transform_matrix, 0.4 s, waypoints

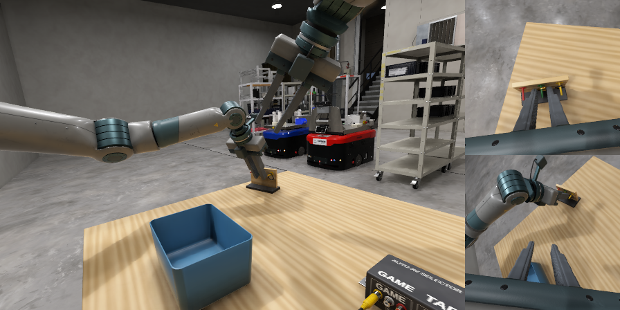R 720 -11 266, 2 62 -79, 54 -67 -51, 36. L 903 184 57, 50 6 -86, 11 -99 0, 20. Base. Camera 303 -338 306, 66 72 -21, 73 -68 -7
right matrix: 0.844 0.536 0.020 0.720 0.412 -0.671 0.616 -0.011 0.344 -0.511 -0.788 0.266; gripper: 0.036
left matrix: 0.858 0.115 0.500 0.903 0.097 -0.993 0.061 0.184 0.504 -0.003 -0.864 0.057; gripper: 0.020
base: 0.000 0.000 0.000

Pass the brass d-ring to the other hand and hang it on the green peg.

right matrix: 0.844 0.536 0.020 0.720 0.412 -0.671 0.616 -0.011 0.344 -0.512 -0.788 0.266
left matrix: 0.859 0.115 0.500 0.903 0.102 -0.993 0.053 0.184 0.502 0.005 -0.865 0.056; gripper: 0.034
